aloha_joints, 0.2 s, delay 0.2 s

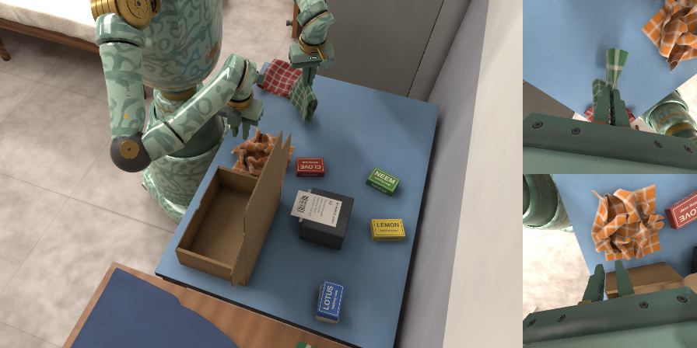R joints 34 53 -42 134 112 -135 22, 329 -246 138, -1 0 -100, 100 0 -1, 18. L joints 61 5 -62 90 107 -141 63, 442 -11 148, -1 0 -100, -87 -49 1, 4. Torso joints 348. Base. Camera 638 -946 1063, -19 53 -83, 94 34 0
[1.067, 0.083, -1.089, 1.563, 1.874, -2.456, 1.104, 0.04, 0.599, 0.931, -0.729, 2.342, 1.956, -2.360, 0.391, 0.17, 0.348, 0.000, 0.000, 0.000]

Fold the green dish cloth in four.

[1.081, 0.065, -1.137, 1.585, 1.890, -2.438, 0.895, 0.03, 0.599, 0.932, -0.729, 2.343, 1.957, -2.360, 0.391, 0.17, 0.348, 0.000, 0.000, 0.000]
